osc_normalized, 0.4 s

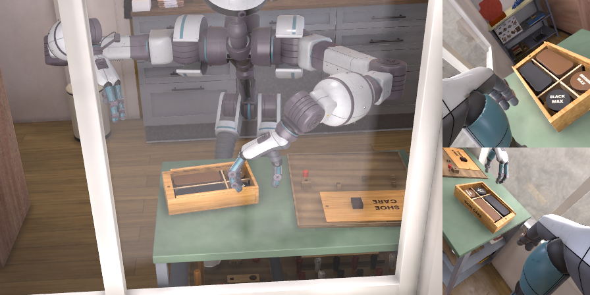R 602 -350 206, -1 0 -100, 82 57 0, 119, tips 21 -14 152, 30 130 154, 6 130 155. L 853 138 105, 2 -3 -100, -22 97 -4, 81, tips 22 -8 153, 30 -108 155, 6 -111 154. Camera 2318 293 1002, -87 -15 -47, -15 99 -4

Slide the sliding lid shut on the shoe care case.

[-0.001, -0.001, 0.000, 0.000, 0.000, 0.000, -1.00, 0.000, 0.000, 0.000, 0.000, 0.000, 0.000, 0.000, 0.000, 0.000, -0.101, 0.588, 0.015, 0.021, -0.011, -0.039, 0.18, 0.000, -0.074, 0.000, 0.000, 0.087, 0.000, 0.000, 0.088, 0.000]
